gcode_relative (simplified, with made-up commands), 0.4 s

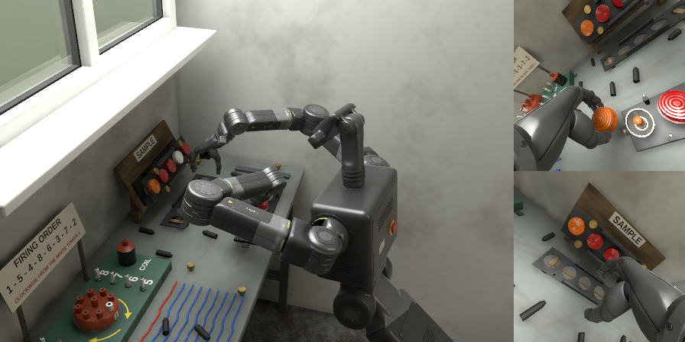R 620 -120 164, 0 0 -100, 97 25 0, 73, tips 15 3 124, 24 90 126, 6 91 125, -10 40 66, -22 39 60. L 401 28 87, 0 0 -100, -94 -34 0, 44, tips 15 -17 124, 24 -76 125, 6 -76 125, -10 -43 56, -22 -42 51. Base. Camera -294 1261 1132, 39 -77 -51, -88 -47 2

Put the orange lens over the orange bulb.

T1 G91 G1 X-0.1 Y-0.9 Z0.0 A0.0 B0.0 C0.0 S72.6
T2 G91 G1 X-5.7 Y-52.9 Z-7.5 A0.2 B-0.2 C-5.7 S29.9
